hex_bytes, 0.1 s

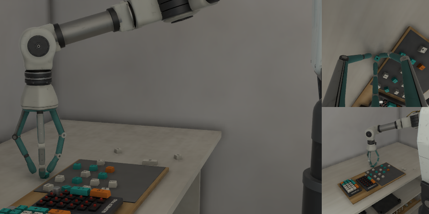R -276 379 1142, 0 100 0, 97 0 -26, 28, tips 0 -20 199, 18 10 200, -18 10 200. Base. Camera 399, 0 20 98, 100 -1 0

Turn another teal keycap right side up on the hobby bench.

80180880F800800800D6B800800800800800800800800800800800800
